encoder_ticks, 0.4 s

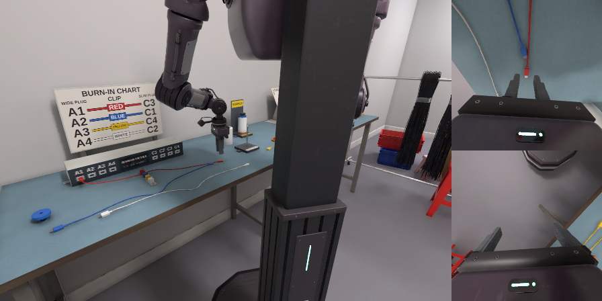R joints -6 -5 36 99 -3 -91 -9, 348 -424 895, 0 0 -100, 42 91 0, 110. L joints 20 16 -35 71 -68 -64 15, 438 113 842, 0 -1 -100, 99 16 0, 29. Torso joints 915. Base. Camera -533 278 1230, 91 -18 -37, -20 -98 -1
1979,1994,2463,3175,2009,1008,1950,110,2277,2228,1654,2861,1276,1323,2220,29,915,0,0,2048

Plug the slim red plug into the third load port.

1979,1994,2462,3175,2009,1008,1950,110,2280,2230,1643,2849,1297,1331,2206,29,915,0,0,2048
